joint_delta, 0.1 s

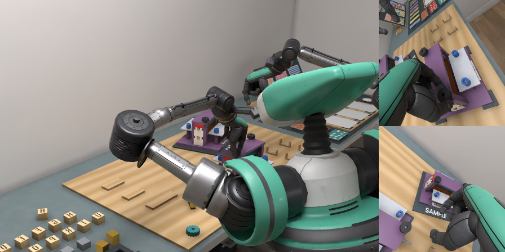R joints 143 51 -99 97 101 -72 23, 580 -161 1051, 0 0 -100, 91 42 0, 20, tips 15 22 124, 15 71 125, 7 43 74, -10 40 66, -21 40 59. L joints 135 41 -97 117 102 -56 18, 460 -15 951, 0 1 -100, -50 86 1, 9, tips 17 -29 124, 15 -64 125, 6 -43 69, -10 -40 61, -21 -40 55. Torso joints 123. Base. Camera -663 769 1566, 82 -45 -37, -47 -88 2

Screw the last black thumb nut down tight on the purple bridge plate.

R507500504498503494499499t500500500i500500500m500500500l500500500 L377480616401644412123491t499482494i503520493m500500497r500500497l501500499 T496 B500500500
